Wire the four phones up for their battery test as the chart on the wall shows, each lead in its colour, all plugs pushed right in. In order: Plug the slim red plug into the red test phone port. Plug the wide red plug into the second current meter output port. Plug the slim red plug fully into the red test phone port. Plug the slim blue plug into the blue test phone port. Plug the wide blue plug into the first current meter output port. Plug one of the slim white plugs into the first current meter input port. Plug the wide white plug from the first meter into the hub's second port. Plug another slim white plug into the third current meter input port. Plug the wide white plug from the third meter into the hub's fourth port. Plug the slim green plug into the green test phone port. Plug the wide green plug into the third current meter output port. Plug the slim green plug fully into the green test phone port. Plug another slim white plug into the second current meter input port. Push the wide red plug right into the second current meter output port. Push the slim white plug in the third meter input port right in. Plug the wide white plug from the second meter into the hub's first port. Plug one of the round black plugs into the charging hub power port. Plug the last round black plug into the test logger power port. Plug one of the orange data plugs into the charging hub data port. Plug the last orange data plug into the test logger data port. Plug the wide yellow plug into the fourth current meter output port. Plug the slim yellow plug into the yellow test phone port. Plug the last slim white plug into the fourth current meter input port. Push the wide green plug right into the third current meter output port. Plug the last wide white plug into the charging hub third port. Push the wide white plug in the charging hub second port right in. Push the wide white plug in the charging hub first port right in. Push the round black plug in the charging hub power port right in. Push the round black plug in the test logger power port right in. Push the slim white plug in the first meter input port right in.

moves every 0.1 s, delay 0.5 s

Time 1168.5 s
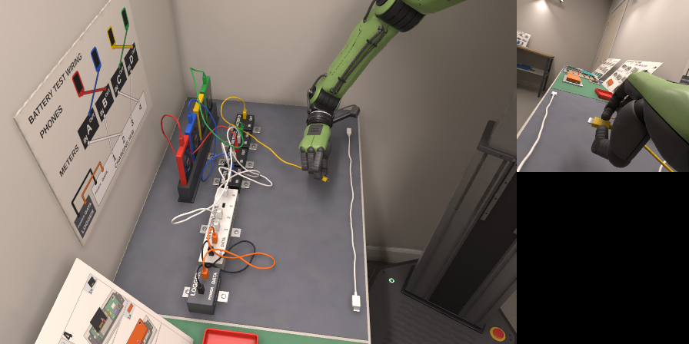C547 R535692426505578438459445427002t518534606i519557608m507545564r490543556e575607476

R500500500 B520499434
B520499437
B517499446
B512499459
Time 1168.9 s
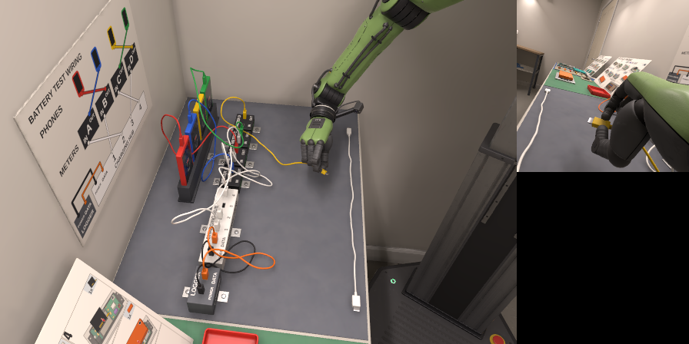C547 R535692434499578438453445431002t518534606i519557608m507545564r490543556e578607479

B507500477
hold
R500499499
hold
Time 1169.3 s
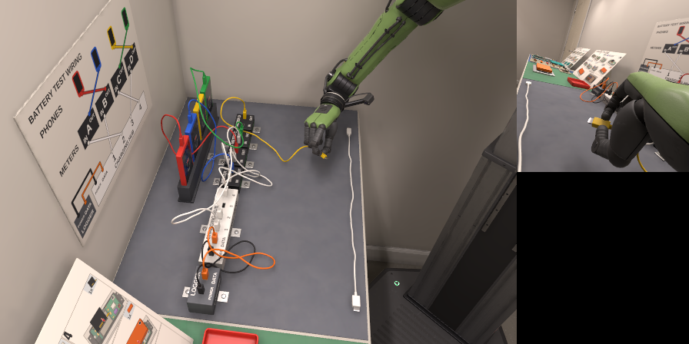C547 R537692448487578439441445441002t518534606i519557608m507545564r490543556e588607484

hold
R500500500
hold
hold
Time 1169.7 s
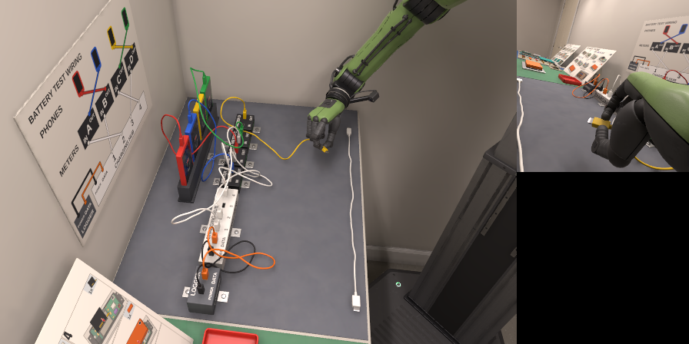C547 R538692452484578440437445445002t518534606i519557608m507545564r490543556e592607486

R500501500
R500506500e500506500
R500511500e500511500
R500511500e500511501
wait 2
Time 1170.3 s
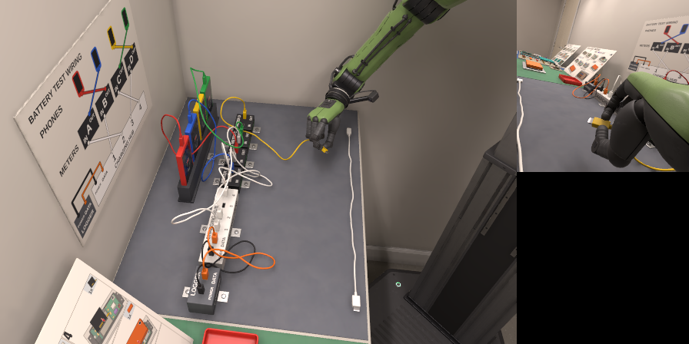C547 R538692452484578440437445445002t518534606i519557608m507545564r490543556e592607486

hold
hold
hold
R500490498500495503500
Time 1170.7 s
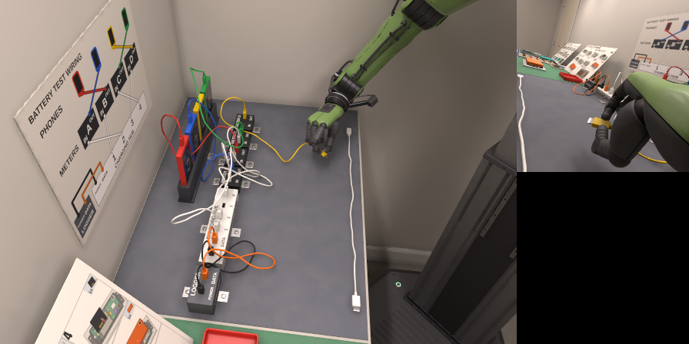C547 R538696452484578440437445445002t518534606i519557608m507545564r490543556e592611486

R499480497500489507500
R493470496501484511500
R485464496502480515500
R478464500504479517500
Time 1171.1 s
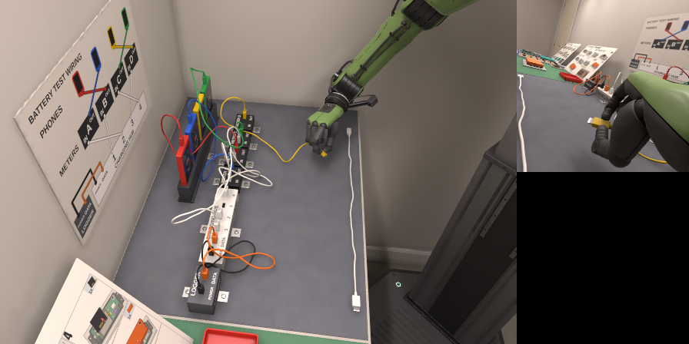C547 R538696452484578440437445445002t518534606i519557608m507545564r490543556e592611486

R473468507506481519500t500504498
R467474513507485521500t500505497i501494497
R460480516509489523500t500506497m500500499
R453485516510495524500t501507497i501493496
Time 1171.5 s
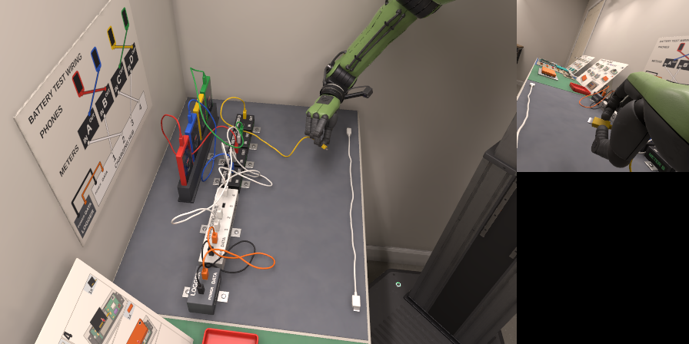C547 R536686450485577438455439435002t518534606i519557608m507545564r490543556e589606489

R448489515510499524500t501506497r500500499
R446491516511503524500t501507497
R446491516511505523500t501508496i502492496
R446491517511508522500t501509495i502491495
